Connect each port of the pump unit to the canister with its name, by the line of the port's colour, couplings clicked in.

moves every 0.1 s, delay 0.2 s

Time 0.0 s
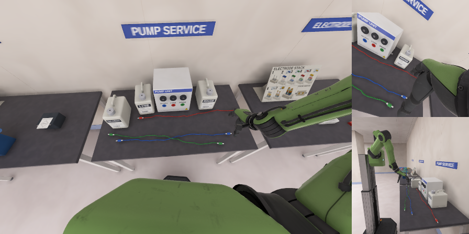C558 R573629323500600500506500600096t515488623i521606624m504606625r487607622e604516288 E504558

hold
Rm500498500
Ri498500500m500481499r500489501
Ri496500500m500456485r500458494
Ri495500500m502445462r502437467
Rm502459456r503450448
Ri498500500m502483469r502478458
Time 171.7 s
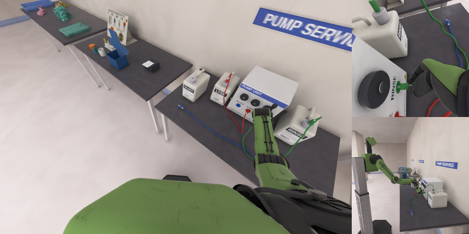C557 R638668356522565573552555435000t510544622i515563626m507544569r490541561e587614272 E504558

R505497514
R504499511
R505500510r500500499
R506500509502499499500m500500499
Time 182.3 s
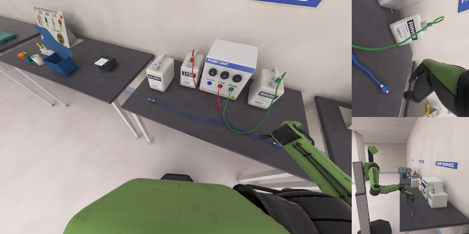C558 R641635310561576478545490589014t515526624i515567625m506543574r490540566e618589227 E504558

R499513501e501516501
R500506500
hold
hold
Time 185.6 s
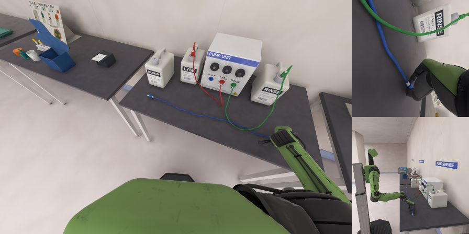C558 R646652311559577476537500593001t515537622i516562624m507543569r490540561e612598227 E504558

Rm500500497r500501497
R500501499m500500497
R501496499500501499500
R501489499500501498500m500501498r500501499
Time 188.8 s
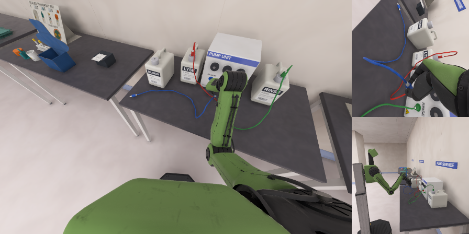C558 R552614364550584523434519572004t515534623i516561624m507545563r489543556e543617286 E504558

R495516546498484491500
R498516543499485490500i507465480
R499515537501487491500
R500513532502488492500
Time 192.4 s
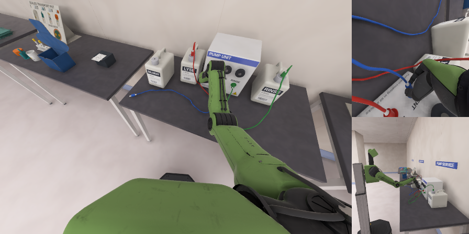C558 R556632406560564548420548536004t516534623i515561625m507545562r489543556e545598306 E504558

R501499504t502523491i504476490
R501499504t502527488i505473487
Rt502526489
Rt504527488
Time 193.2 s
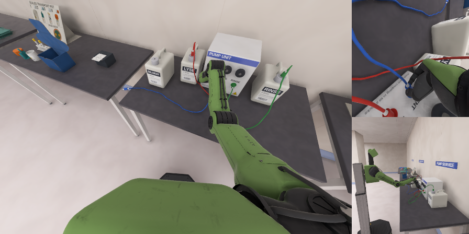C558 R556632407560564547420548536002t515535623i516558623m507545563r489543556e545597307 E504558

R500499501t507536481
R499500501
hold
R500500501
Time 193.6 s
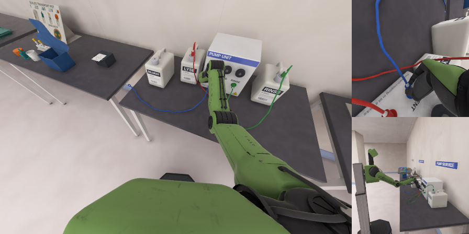C558 R556632407560564548420548536001t515535623i516558623m507545563r489543556e545597307 E504558

R501500502
R502499503
R502499503
R503499504
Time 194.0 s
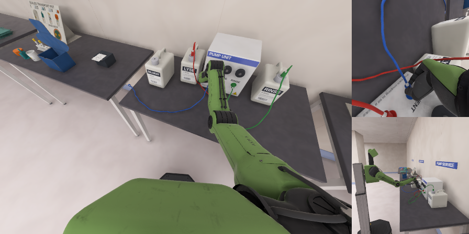C558 R556632408560564548420548536001t517535623i516558623m507545563r489543556e545596307 E504558

hold
hold
hold
hold
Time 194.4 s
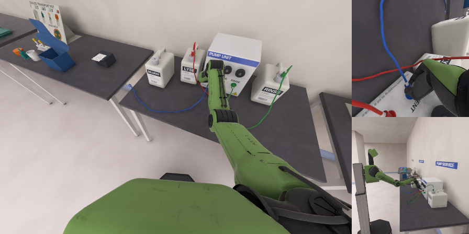C558 R556633408560564548420548536001t518536623i516558623m507545563r489543556e545595308 E504558

hold
hold
hold
hold
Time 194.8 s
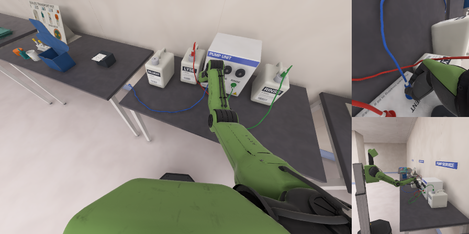C558 R556633408560564548420548536001t517536623i516558623m507545563r489543556e545595308 E504558

hold
hold
hold
hold
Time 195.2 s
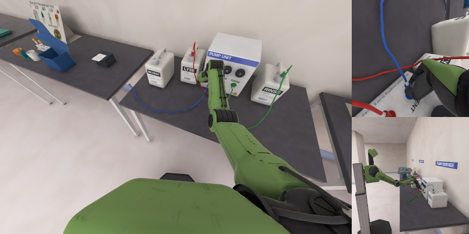C558 R556633408560564548420548536001t517536623i516558623m507545563r489543556e545595308 E504558

hold
hold
hold
hold
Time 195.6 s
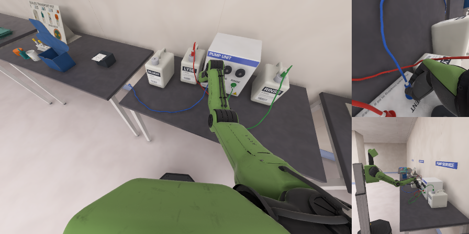C558 R556633408560564548420548536001t516536623i516558623m507545563r489543556e545595308 E504558

hold
hold
hold
hold
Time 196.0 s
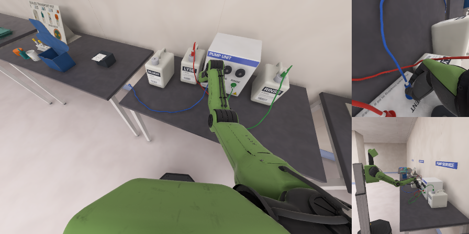C558 R556633408560564548420548536001t516536623i516558623m507545563r489543556e545595308 E504558

hold
hold
hold
hold
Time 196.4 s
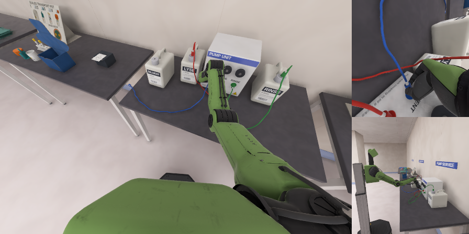C558 R556633408560564548420548536001t515536623i516558623m507545563r489543556e545595308 E504558

hold
hold
hold
R503498501t503526488i504477490
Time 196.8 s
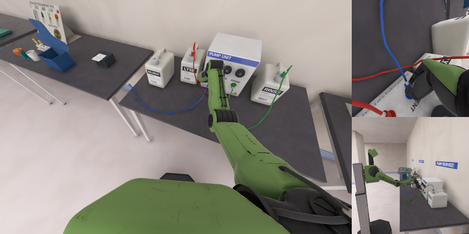C558 R556633408560564548420548536001t516536623i516559623m507545563r489543556e545595308 E504558

R503497501t501508498i501493498
R502497501t500499500i499500500
R502498502t500498500i499501500
Rt500498499i500501499
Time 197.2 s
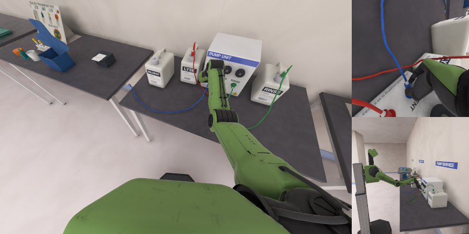C558 R556632408560564548420548536004t516534624i516561624m507545563r489543556e545595308 E504558

R500500499
R497501492
R494503485t499496501i499501501m500499504r500499504
R495502486500499501500i499502501m500498507r500499505
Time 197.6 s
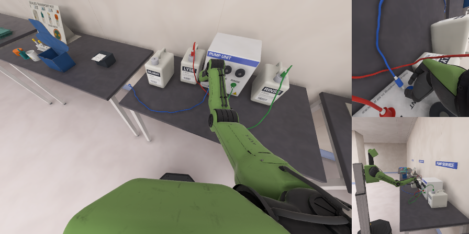C558 R556632407560564548420548536007t516532623i516562623m507545563r489543556e545596307 E504558

R498501492i499502501m499499507r500499505
R500500498500500500500i499502501r501499505
Rm499501503r501499505
Rm500500502
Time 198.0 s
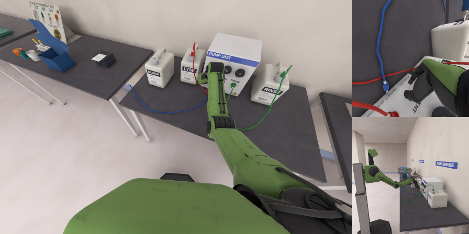C558 R554632403559564548420547536011t516529624i515565625m506544570r490541562e544601304 E504558

Rm500500502r500499502
Rt499503501i500495500m500500503
Ri501495500
Rt500504500i501494500m500500502
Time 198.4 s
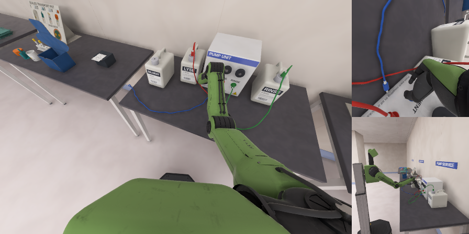C558 R554632404560564548420547536011t515529624i515565626m506544572r490540566e544601304 E504558

Rt500505500i500495500
Rt501510497i501490497m500500499
Rt500502500i500498500m500500501
Rt501509497i502490497m500500499r500500499
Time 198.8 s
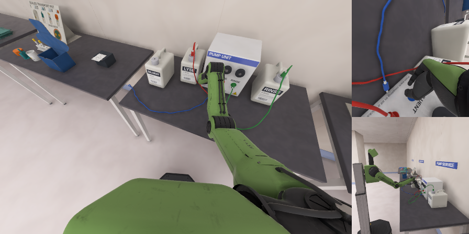C558 R554632403560564548420547536000t515535624i516557625m506544574r490540566e544601304 E504558

Rt502518493i504482492m500500497r500500497
Rt499498501i499504501m500500501r500500501
Rt499495502m500500501
Ri499507502m500500502
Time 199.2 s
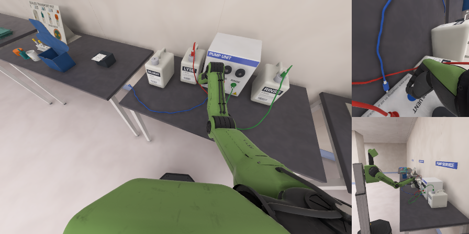C558 R554632403560564548420547536000t516540623i517551624m506544573r490540564e544601304 E504558

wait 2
R499499500
R499499501
R500499502
R501500503
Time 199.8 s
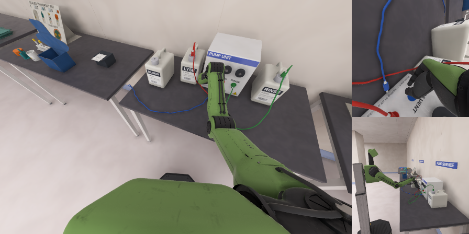C558 R554632404559564548420547536000t515536624i516558626m506544574r490540566e544601304 E504558

R502500503
R502499504
R501499504
R501500503500500500500
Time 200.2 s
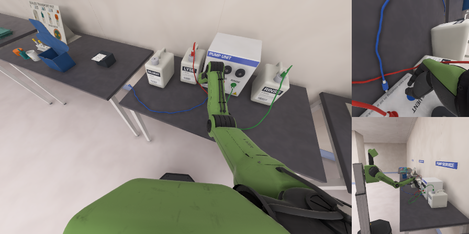C558 R555632405560564548420548536000t515536624i516558626m506544574r490540566e544599305 E504558

hold
hold
hold
Rt500492500i499508500
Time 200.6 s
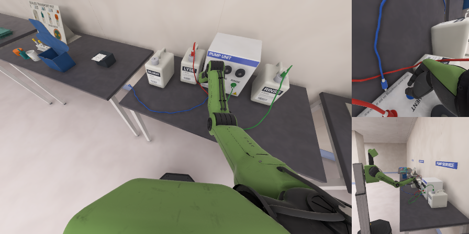C558 R555632406560564548420548536000t515536624i516558626m506544574r490540566e544598306 E504558

hold
Ri499507500
hold
hold
hold
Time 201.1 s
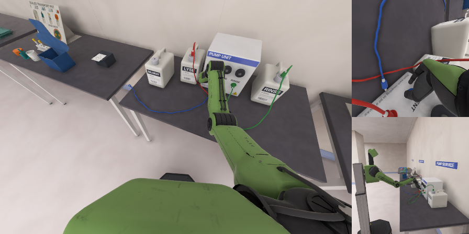C558 R555632406560564548420548536012t515528624i515566626m506544575r490540566e544598306 E504558

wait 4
R500500499
R499501497
R498500495
R497498494
R497497496
R498499498500500500500
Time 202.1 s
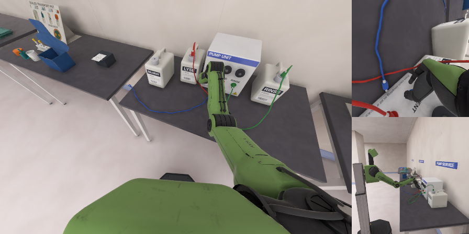C558 R555632404560564548420547536012t515528624i515566626m506544575r490540566e544600304 E504558

hold
hold
hold
Rt500506500i500495500
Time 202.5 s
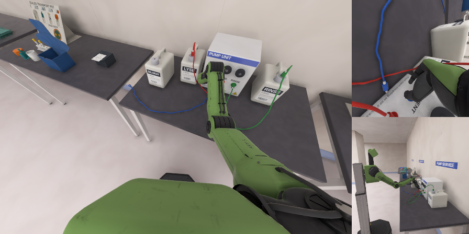C558 R554632403559564548419547536012t515528624i515566626m506544575r490540566e544601304 E504558

hold
Ri500495500
Rt501503499i501496499
Rt502516495i503484494m500500498r500501498
Rt501504499i501495499m500500499r500500499
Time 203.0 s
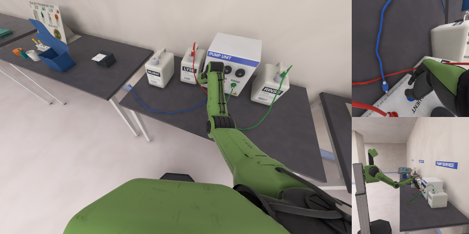C558 R554631404559564548419547536004t515534624i515561626m506544574r490540566e544601304 E504558

Rt501515494i502486494m500500498r500500498
Rt502517492i503483492m500500497r500500497
Rt499496502i499505502m500500501r500500501
Rt499495502i499505502m500500499r500500499
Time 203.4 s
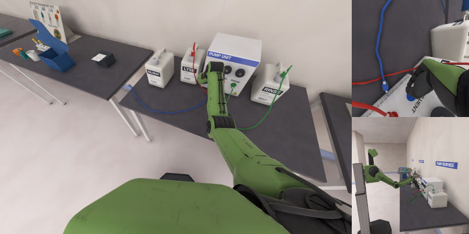C558 R554631404559564548419547536000t516542622i517552623m506544573r490540565e544601304 E504558

Rt499493502i499507502m500500503r500500503
Rt500496501
Rm500500502r500500502
Ri500501501
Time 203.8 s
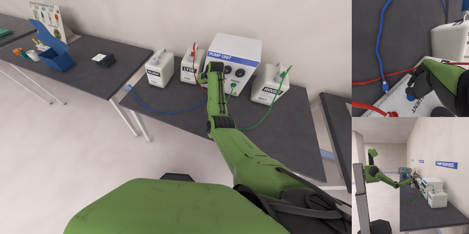C558 R554631404559564548419547536000t515536624i516558625m506544574r490540566e544601304 E504558

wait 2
Ri500499500
hold
R500500500
R501501500i500499499
R501501501
R501500503
R502500504
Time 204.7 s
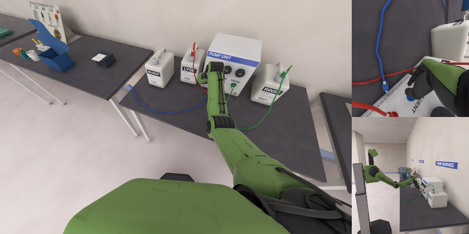C558 R554632404559564548420547536001t515535624i516558625m506544575r490540566e544601304 E504558

R502500503
R501500503
R501500503500500500500
R501499503
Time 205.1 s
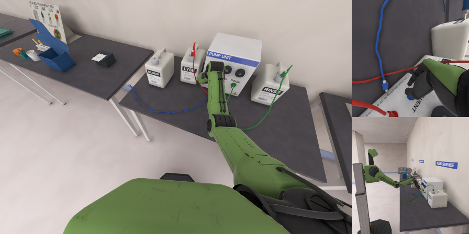C558 R555632405560564548420548536000t515535624i516558625m506544575r490540566e544599305 E504558

hold
hold
hold
Rt500493500i499508500
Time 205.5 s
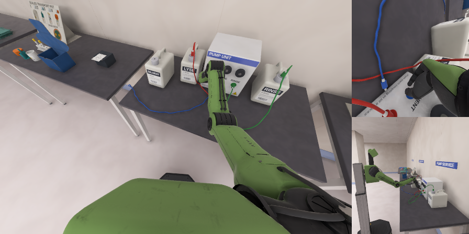C558 R555632406560564548420548536000t515535624i516558625m506544575r490540566e544598306 E504558

hold
Rt500494500
hold
hold
hold
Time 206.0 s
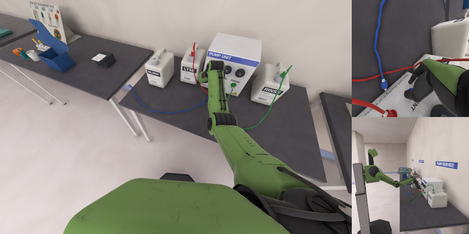C558 R555632406560564548420548536011t515528624i515565625m506544575r490540566e544598306 E504558

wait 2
R500501499
R499501497
R499502494
R499502493
R499502495
R500501498
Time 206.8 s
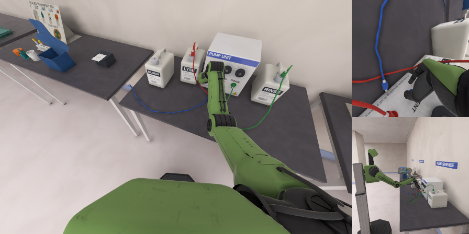C558 R555632404560564548420548536011t515528624i515565625m506544575r490540566e544600304 E504558

hold
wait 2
Rt500504500i500498500
Rt500505500i500497500
Rt500505500
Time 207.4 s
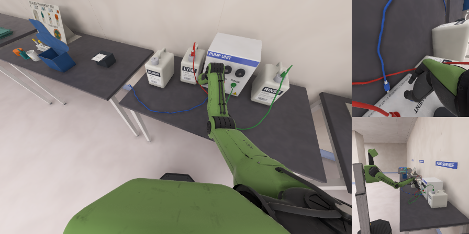C558 R555633403560564548420548536011t515529624i515565625m506544575r490540566e544601304 E504558

Rt500504500i500497500
Rt500503500i500497500
Ri500497500
Rt500500499i500500501
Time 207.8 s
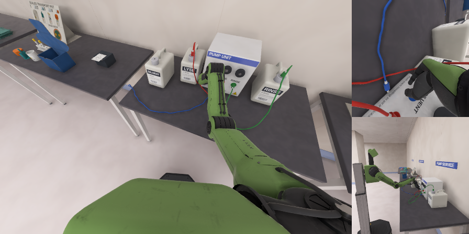C558 R555633403560564548420548536003t515535624i515561625m506544574r490540566e544601304 E504558

Rt501510497i502491497m500500498r500500499
Rt500501500i500498500m499500500r499500500
Rt500508498i501491497m500500499r500500499
Rt502516493i503483492m500500497r500500497
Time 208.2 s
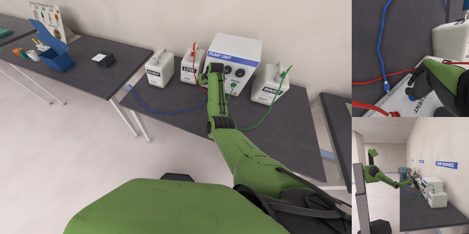C558 R555633403560564548420548536000t516540623i517555624m506544573r490540566e544601304 E504558

Rt500501500i500499500m501500500r501500500
Rt500501500i500499500m500500497r500500497
Rt500497501i499503501m500500497r500500497
Rt500494502i499505502m500500502r500500502
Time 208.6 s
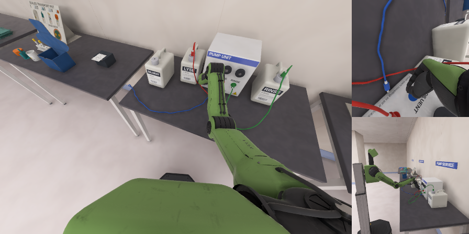C558 R555633403560564548420548536000t515541623i517554624m507544572r490540564e544601304 E504558

Rt500495502i499504502m500500502
Rm500500502
Rm500500502
hold
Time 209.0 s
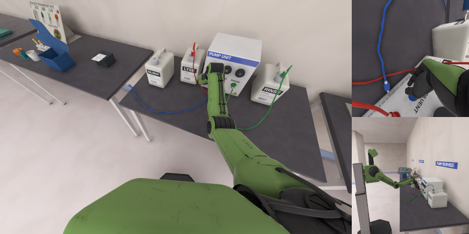C558 R555633403560564548420548536000t515536625i516558626m507544573r490540566e544601304 E504558

R499498500
R498496501
R499497503
R500499504
R501500503
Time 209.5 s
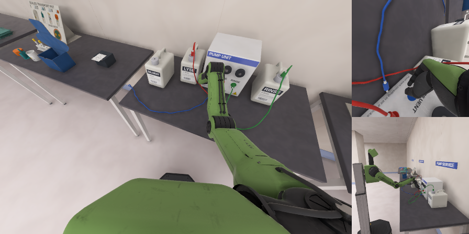C558 R554632404560564548420547536000t515536625i516558626m507544574r490540566e544600304 E504558

R502500503
R502500503
R501500503
R500500502
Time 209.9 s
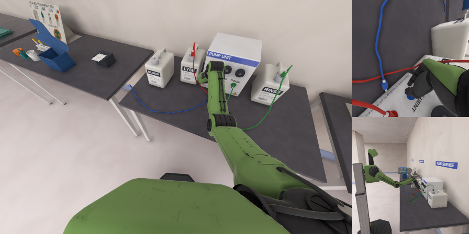C558 R555632405560564548420548536000t515536625i516558626m507544574r490540566e544599305 E504558

R500500501
hold
hold
R502504499502503502500t500497500i500503500
R504509499505507504500t500491499i499509499
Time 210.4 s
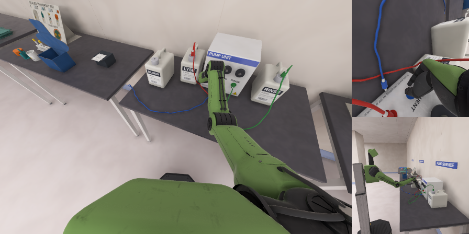C558 R555632406560564548420548536000t515536625i516558626m507544574r490540566e544598306 E504558

R506512498506509505500t500492500
R507512498507509506500t500494500
R508513497508510507500
R508514496509511508500
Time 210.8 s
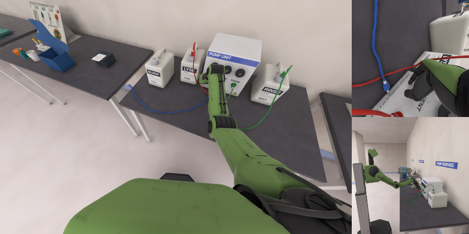C558 R557636405561565546422540547011t515528624i515566625m507544575r490540566e546603302 E504558

R508514495509511508500
R509514494509511509500
R508512494509510509500
R507511494509509508500
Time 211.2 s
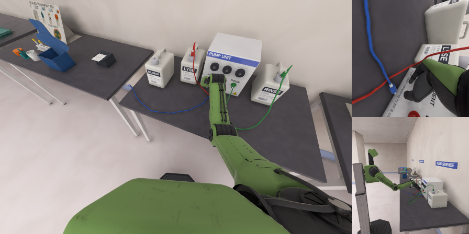C558 R561642404561566544427524564013t515527625i515567625m507544575r490540566e548609296 E504558

R506510495508508507500
R505510496507506506500
R503511497504504504500
R502514499502502502500
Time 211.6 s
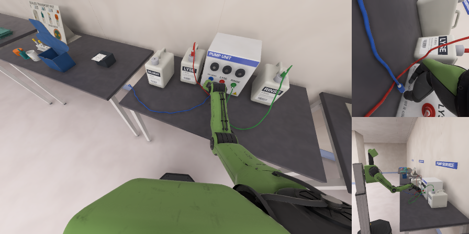C558 R564647401558568545435506575013t515527625i515567625m507544575r490540566e549614290 E504558

R501512500
R500509500
R500505500
R500502500
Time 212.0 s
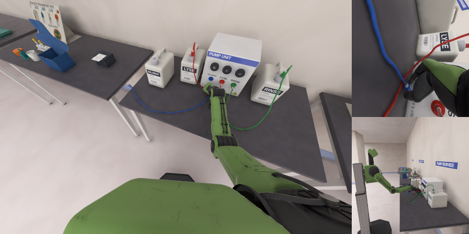C558 R565652401558568545437502577013t515527625i515567625m507544575r490540566e549615289 E504558

hold
Ri500500501
Rt500505500i500497501
Rt500506500i500496500
Rt500506500i501494500
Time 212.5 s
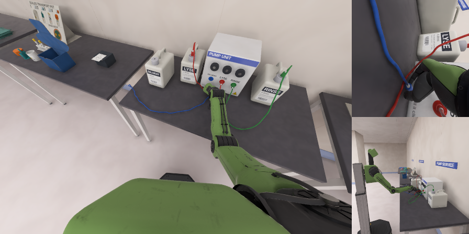C558 R565652401558568546437502577012t515528625i515566626m507544575r490540566e549615289 E504558

Rt500501499i500496499
Rt502515495i503482494m500500498r500500499
Rt504530487i506468486m500500497r500500497
Rt505539479i508461478m500500497
